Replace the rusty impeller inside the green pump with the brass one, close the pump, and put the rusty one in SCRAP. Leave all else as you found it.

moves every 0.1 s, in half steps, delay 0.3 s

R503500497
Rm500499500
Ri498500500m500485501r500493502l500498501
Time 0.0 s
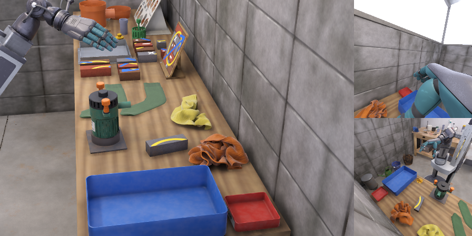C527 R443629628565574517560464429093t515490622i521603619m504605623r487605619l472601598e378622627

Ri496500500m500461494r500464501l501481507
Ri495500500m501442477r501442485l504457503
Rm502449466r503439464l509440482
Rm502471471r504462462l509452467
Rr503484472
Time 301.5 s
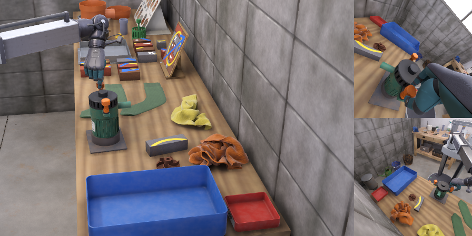C527 R426693697500600500500500400007t517528622i516567623m507533570r492529564l483531556e404644708

R501498498500496500500t500499500i500501500r500501500
R503498497500476500500r500501500
R501500496500452500500t500498500i500503500
R500500497502428501500t500495500i500505500m500500504r500500503l500499503
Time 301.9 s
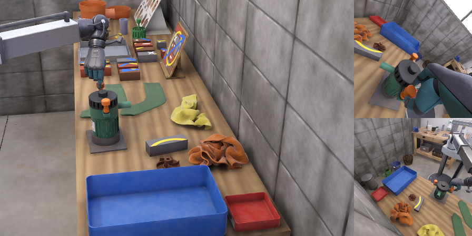C527 R426693697500600500499500400010t517526622i515569623m507533570r492528564l483531556e404644708

R501500498503410500500t499495500m500501505r499501505l499500505
R500500497501402498500t499497500i500502500m500502511r499501506l499501509
R500500497501400498500m500501506r499501506l500500506
R501500498501400498500t499500500m500501504r499502505l500500506
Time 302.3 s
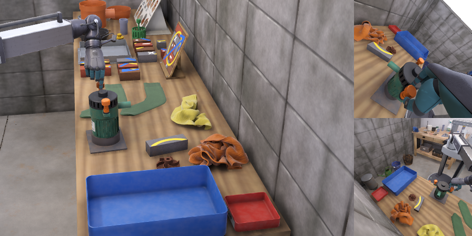C527 R426693697499600500531500405013t517524622i515572623m507533571r493529566l483531557e396644705

R503500497503400500500m500501503r500501503l500500505
R501500496503398500500r500501503
R501500496503398500500m500501503
R501498498504398498500m499501503r500500502l500501502
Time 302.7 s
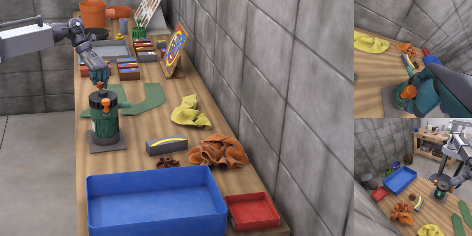C527 R426693698499600499587500450018t516521622i515574623m507534579r492531574l482531565e382644691

R503498497504400498500m499501503l500501502
R503498497503400500500m500501503
R504500498504400501500m500501503
R504500498504398501500
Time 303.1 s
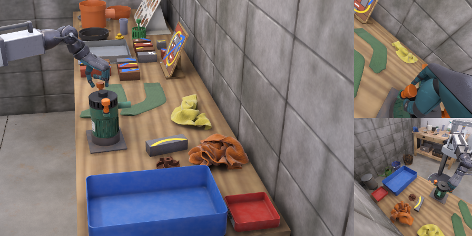C527 R426693697499600499597501522019t515521622i515574623m507535583r492532577l482531569e380644673

R503498497504404501500
R503498497504440501500
R504498498503478500500
hold
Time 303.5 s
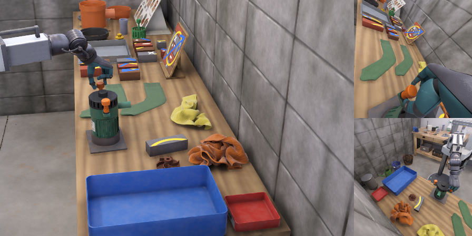C527 R426693697500600499557501582019t515521622i515574623m506536587r492532578l482532570e391644661

hold
R500500497500500503500t500502500i500498500
Rt500506500i500495500
Rt500509500i500492500
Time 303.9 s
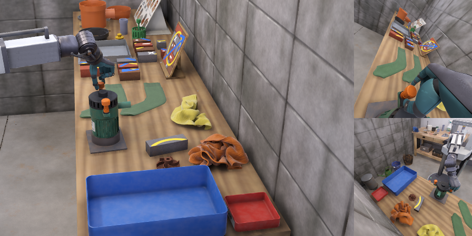C527 R426693697501600500533500594019t515521622i515574623m506536587r492532578l482532570e398644658

Rt500511500i501490499
Rt500502500i500498500
R503500497500504500500t501513495i502484497m500499498r500499498l501500499
R503500497500524500500t503526488i505470491m500498496r500499496l501500497
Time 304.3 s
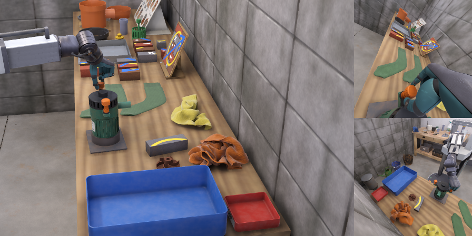C527 R426693697500600500533500594012t515526622i515570623m506536587r492532578l482532570e398644658

R501500498500550500500t505535482i507460484m500498496l502499496
R498500499500578500500m500498496r500499496l502499496
R497498500498598499500t511535482i494463483m500498496r500499496l502500496
R503500497497604500500t512536482m501499496r500499496l501499496
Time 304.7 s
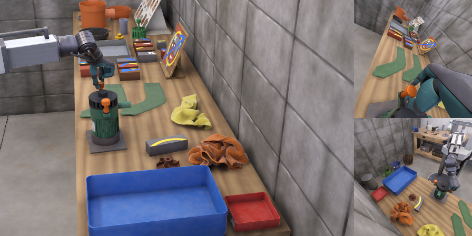C527 R426693697500600500540500592008t515529622i521567623m506535585r492531577l482532569e397644659

R502500494498606499500m501499496r500499496l501499496
R501500496498608499500t508535482m500499496r500499496l500499496
R501500496498608499500i506460483m500499496r500499496
R501498496497608500500m500499496r500499496
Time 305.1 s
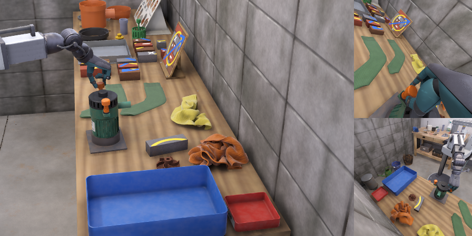C527 R426693698499600500587501548006t514529621i517567623m506533580r492530572l484531563e383644667

R500498497497604500500m500499496r500499496l501501499
R500498497497586500500
R500498497497566500500t501535482i508461484m500500497r500500497l500501499
R500498497497556500500
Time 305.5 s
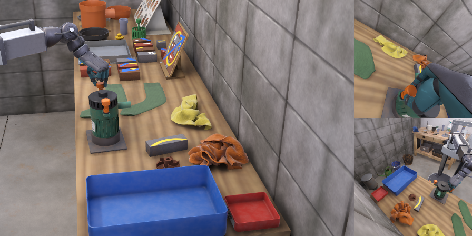C527 R426693697500600501596501472005t520529622i515567623m507532575r492529568l483530559e380644684

R500498497499554502500
R500498497499554502500t501535482m500501498r500501497
R500498497499554502500
R500496497499554502500
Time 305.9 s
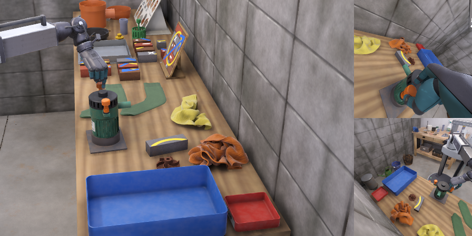C527 R426693697501600500567500426005t519529622i515567623m507532572r492528565l483531557e386644698

R498496496499554502500
R498496496500554500500
R498496496500552500500
R495496496500532503500
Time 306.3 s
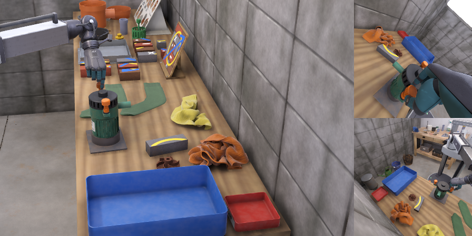C527 R427693698500600500533500406006t515529621i515567623m507533570r492529564l483531557e395644705

R494496498500512503500t511536482
R494496498
hold
R498498499500500500500
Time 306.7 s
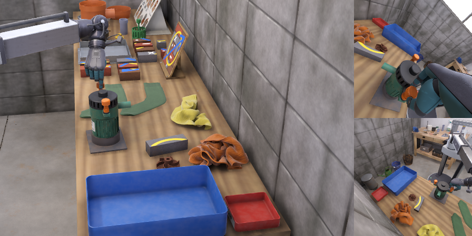C527 R427693697501600500501500400006t510528621i516565623m507533570r492529564l483531557e404644708

Rt512537482
hold
Rt514537482
R500498497500500500500
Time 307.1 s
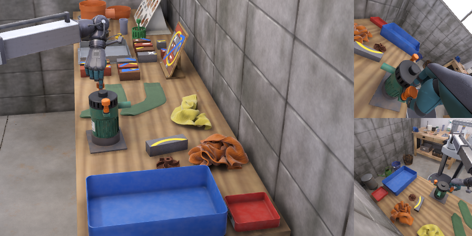C527 R427693697501600499500499400006t510528621i516565623m507533570r492529564l483531557e404644708

hold
Rt514537481i506464485
hold
R500498497500500500500
Rt515537481
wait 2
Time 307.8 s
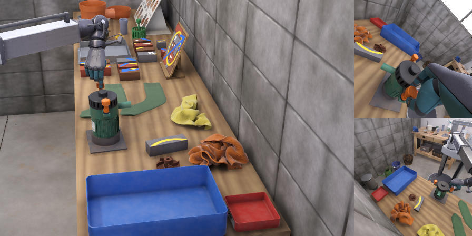C527 R427693697502600499500499400006t511528621i517565623m507533570r492529564l483531557e404644708

hold
R500498497503500503500t510522492i502479494r500500499
R497496497t501502500i500498500r500500499l501500500
Rt500499500i500501500r499500500l499500500
Rr499500500l499500500
R498498499502500501500t500500499i500501500r500500499l500500501
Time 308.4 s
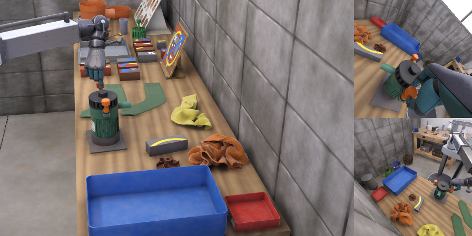C527 R427693697501600499500499400007t511527621i517565623m507533570r493529564l483531557e404644708

Ri500501500r501500500l501500500
Rt500497499i500504500
R501500498t502493500i499509500m500501508r500500505l500500502
Rt503493501i499510500m500501511r499501510l500500509
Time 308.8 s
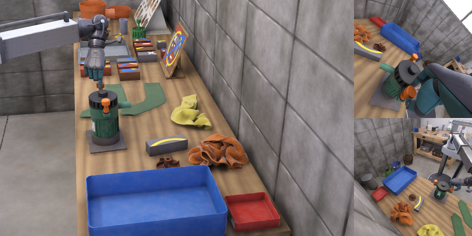C527 R426693697501600500500500400010t511525622i517567623m507533570r492529564l482531557e404644708

Rt503496501i499506500m499502511r499501510l500500510
Ri499501500m499503508r499502508l500501509
R501500498m499502506l500502506
Rm500501503l500501502
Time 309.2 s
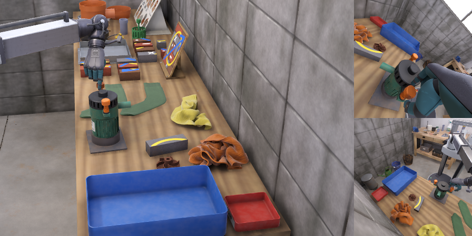C527 R426693697501600500500500400021t514518622i516577623m507533578r492529571l482531562e404644708

Rm500501502r500501501l500501502
Rm500501502r500500501l500501502
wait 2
Rl500500501
hold
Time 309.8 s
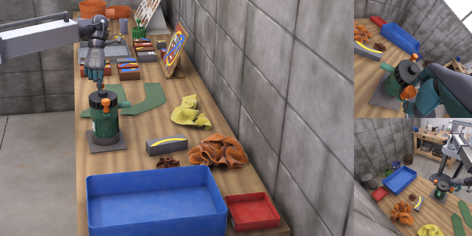C527 R426693697501600500500500400023t515518622i515576623m506536587r492531578l482533570e404644708

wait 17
R501484498
R501468498
R501464498
R503470497
R503482497
hold
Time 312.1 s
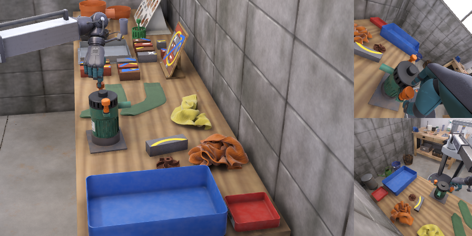C527 R426690697501600500500500400023t515518622i515576623m506536587r492531579l482532570e404641708

hold
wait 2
Rt500498501i500504500m500502504
Rt500489501i503513499m499512518
Rt500479501i506521497m498532532
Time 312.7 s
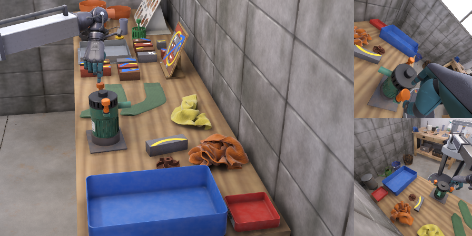C527 R426686697501600500500500400023t515518622i515576623m506536587r492531579l482532570e404638708

Rt500476499i507522496m500552530
Rt501482499i506515497m501553518
Rm502537505
Rm501519499
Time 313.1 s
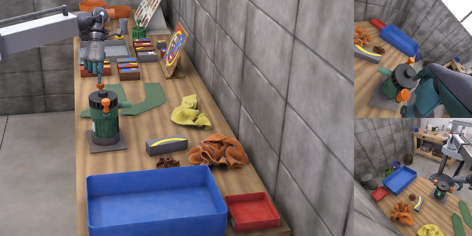C527 R426686697501600500500500400057t514503624i519593622m505557613r492531579l482532570e404638708

hold
R504498495500498500500t500502500i500498501m500500499
R517494483500494500500t500506499i500495501m500494500
R534492466502486501500t500509499i500492502m500491500
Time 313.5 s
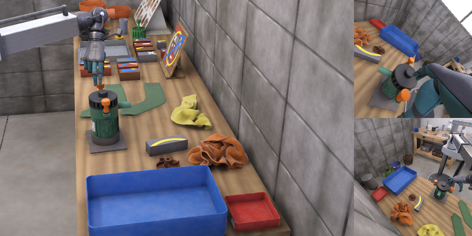C527 R426686697501600500500500400093t515490622i524603619m506604623r492531579l482532570e404638708

R552492450502476501500t500510499i500491502m500489500
R564490438500468500500t500510500m500489500
R569490435500466500500t499511500i500493501m500489500
R569494435500464500500t499511500i500492501m500489500
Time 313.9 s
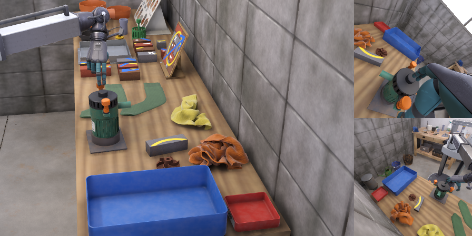C527 R431685693500600500507500400085t515497622i524597621m506597623r492531579l482532570e406637705

R568502434498464499500t500509500i500490501m500489500
R566510435500464497500t500507500i500490501m500489500
R562522440501464498500t500505500i500492500m500495500
R560532443501462498500t500505500i500495500m500496500
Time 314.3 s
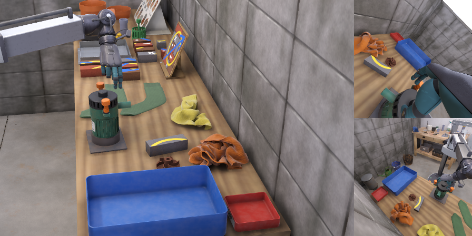C527 R445683679499600500533500405060t515510622i524587622m506583623r492531579l482532570e412635692

R557544443501462498500t500506500i500495500m500498500
R556554445501464498500t500498500i500499500m500499500
R555560446500464497500t501506499i499494500m500494499r500500498l500500499
R553564448500464497500t500497500i500499500m500499500r500500499l500500501
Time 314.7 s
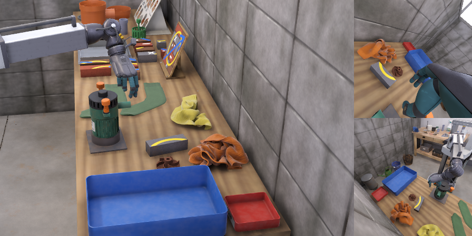C527 R459689667499600500557500418044t515517622i524578623m506575623r492531579l482532570e418639677

R553566448501464498500t500501500i500498500l500500501
R553564448501464498500i500499500
R553564448500464500500t501515497i499492499m500494498r500499498l501500499
R553564448500462500500t500501500i500499500m500501500r499500500l501500500
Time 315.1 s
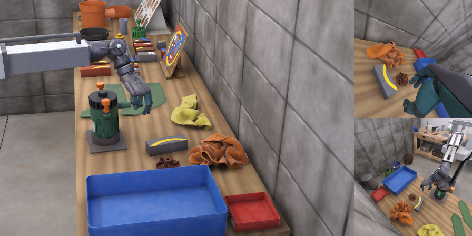C527 R470702656500600500577500436039t515519622i524574623m506572622r492531578l482532570e423650663

R552566450501462498500t500502500i501500500m500500501
R552564450501464498500t499495501i501504500m500504501l500500501
R549558453501468498500t500498501
R544552456501470498500r500500499
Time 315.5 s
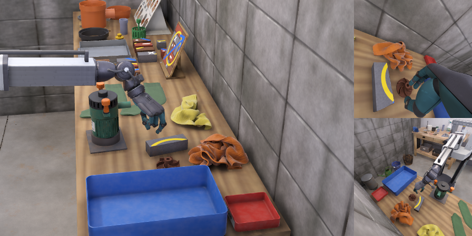C527 R482715645499600499591500459031t516525621i523570623m506571622r491531578l482532570e430661648

R532540467501476498500
R522528477501484498500
R511514486501492498500
R504504495
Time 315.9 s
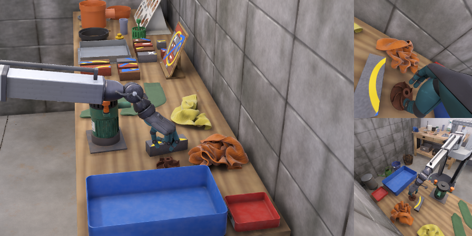C527 R491727636500600499598500481037t515521622i524573623m506574623r491531578l482532570e439672634

hold
hold
hold
hold
hold
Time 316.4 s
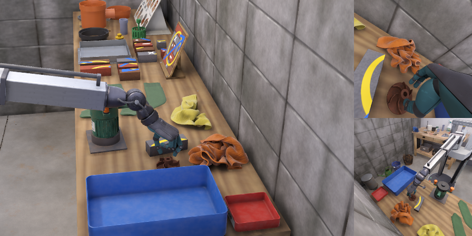C527 R493730634500600499599500486037t515521622i524573623m506574623r491531578l482532570e441676629

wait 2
R498510499
R498522499
R498526499
R500524497
R500522497
R501520498
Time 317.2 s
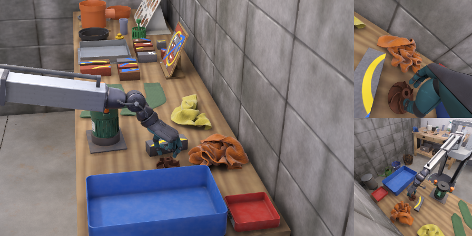C527 R493732634500600499599500486037t515521622i524573623m506574623r491531578l482532570e441678630

R500512500
hold
hold
hold
